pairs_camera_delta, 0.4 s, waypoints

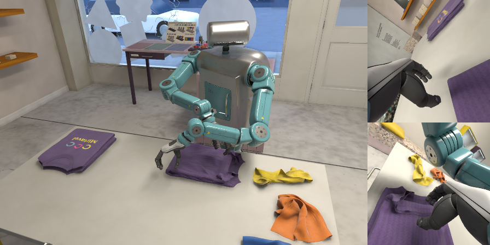R 180 129 1273, 9 90 43, 64 28 -72, 49, tips 15 15 124, 21 79 125, 4 79 125. L -68 195 1190, -7 94 32, 100 5 7, 50, tips 15 -15 124, 21 -79 125, 4 -80 125. Base. Camera 1618, -4 -88 -48

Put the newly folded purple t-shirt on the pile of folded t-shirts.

R: position x=+0 y=+0 z=+0 grip=+1 thumb thumb_x=+0 thumb_y=+1 thumb_z=+0 index index_x=+0 index_y=+0 index_z=+0 | L: position x=+13 y=-30 z=+45 rotation rx=+9.6 ry=+12.3 rz=-1.5 grip=-1 thumb thumb_x=+0 thumb_y=+0 thumb_z=+0 index index_x=+0 index_y=+0 index_z=+0 middle middle_x=+0 middle_y=+0 middle_z=+0 | base forward=+0 left=+0 turn_left=+0.0
